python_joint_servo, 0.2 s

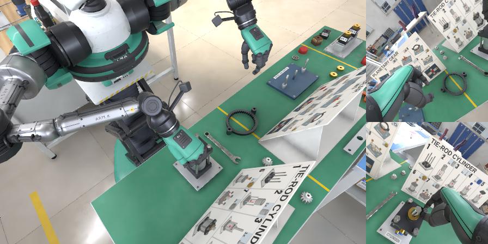R joints 107 38 -101 112 61 -64 80, 516 -27 152, -3 14 -99, 100 9 -2, 0, tips 15 36 124, 16 59 125, 6 44 65, -10 41 57, -21 40 52. L joints 88 98 -70 134 77 -65 35, 421 318 212, 1 0 -100, -100 9 -1, 11, tips 15 -28 124, 15 -65 125, 6 -43 74, -10 -40 66, -22 -39 59. Torso joints 235. Base. Camera 756 -223 733, -50 34 -80, 65 76 -8
right.servo_j([1.869, 0.667, -1.768, 1.954, 1.067, -1.122, 1.398])
right.gripper.move(0.000)
right.move_thumb(0.015, 0.036, 0.124)
right.move_index(0.016, 0.059, 0.125)
right.move_middle(0.006, 0.044, 0.065)
right.move_ring(-0.010, 0.041, 0.057)
right.move_little(-0.021, 0.040, 0.052)
left.servo_j([1.542, 1.706, -1.226, 2.337, 1.350, -1.136, 0.615])
left.gripper.move(0.011)
left.move_thumb(0.015, -0.028, 0.124)
left.move_index(0.015, -0.065, 0.125)
left.move_middle(0.006, -0.043, 0.074)
left.move_ring(-0.010, -0.040, 0.066)
left.move_little(-0.022, -0.039, 0.059)
torso.move(0.235)
base.move(0.000, 0.000, 0.000)

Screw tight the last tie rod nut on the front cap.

right.servo_j([1.863, 0.553, -1.754, 1.932, 1.011, -1.396, 1.786])
right.move_thumb(0.017, 0.050, 0.119)
right.move_index(0.018, 0.045, 0.121)
right.move_middle(0.006, 0.044, 0.064)
right.move_little(-0.021, 0.041, 0.052)
left.servo_j([1.543, 1.705, -1.225, 2.338, 1.350, -1.137, 0.617])
left.move_middle(0.006, -0.043, 0.073)
left.move_little(-0.021, -0.039, 0.059)
